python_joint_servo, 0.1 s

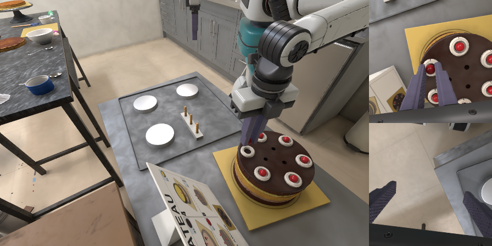R joints 95 16 -79 105 -82 100 -90, 372 -15 218, 0 0 -100, 0 100 0, 128. L joints 58 119 -71 91 -74 81 -97, 196 666 163, 0 -2 -100, -94 -34 0, 17. Torso joints 355. Base. Camera 332 985 545, 9 -70 -71, -100 -8 -5
right.servo_j([1.658, 0.287, -1.384, 1.833, -1.433, 1.752, -1.575])
right.gripper.move(0.128)
left.servo_j([1.005, 2.081, -1.236, 1.595, -1.291, 1.406, -1.688])
left.gripper.move(0.017)
torso.move(0.355)
base.move(0.000, 0.000, 0.000)

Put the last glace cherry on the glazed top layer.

right.servo_j([1.659, 0.286, -1.384, 1.832, -1.432, 1.753, -1.575])
left.servo_j([1.005, 2.079, -1.235, 1.567, -1.298, 1.414, -1.714])
left.gripper.move(0.012)
